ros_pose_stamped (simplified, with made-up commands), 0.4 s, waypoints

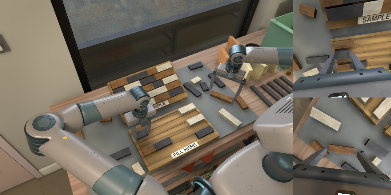R 529 -366 63, 0 0 -100, 85 53 0, 128. L 498 148 77, 0 0 -100, 0 -100 0, 58. Base. Camera 13 346 957, 58 -28 -77, -45 -89 -2
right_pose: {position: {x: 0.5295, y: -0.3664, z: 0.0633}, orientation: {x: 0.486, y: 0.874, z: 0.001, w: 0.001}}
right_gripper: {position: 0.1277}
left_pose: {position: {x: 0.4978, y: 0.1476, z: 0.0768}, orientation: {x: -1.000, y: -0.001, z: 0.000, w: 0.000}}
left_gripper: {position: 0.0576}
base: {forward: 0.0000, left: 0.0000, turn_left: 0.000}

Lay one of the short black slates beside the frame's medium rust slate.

right_pose: {position: {x: 0.5293, y: -0.3659, z: 0.0611}, orientation: {x: 0.486, y: 0.874, z: 0.001, w: 0.001}}
left_pose: {position: {x: 0.4981, y: 0.1487, z: 0.0749}, orientation: {x: -1.000, y: -0.001, z: 0.000, w: 0.000}}
left_gripper: {position: 0.0477}
base: {forward: 0.0001, left: 0.0001, turn_left: 0.000}
